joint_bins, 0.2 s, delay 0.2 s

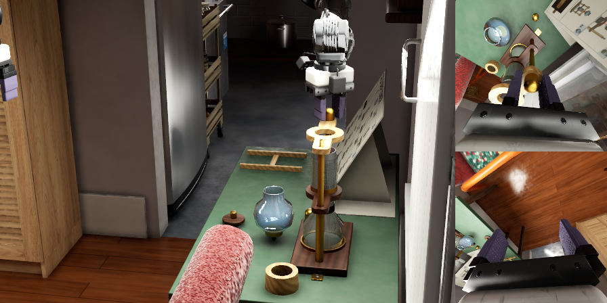R joints 65 11 -74 82 64 -97 67, 537 12 379, 0 0 -100, 0 -100 0, 94. L joints -51 53 46 99 66 -83 -152, 191 670 304, 1 0 -100, -72 70 -1, 32. Torso joints 537. Base. Camera 1733 1199 845, -83 -42 -36, -44 90 -3

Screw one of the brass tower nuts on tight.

128 128 128 128 128 128 128 255 134 124 129 128 124 123 164 108 128 128 128 128
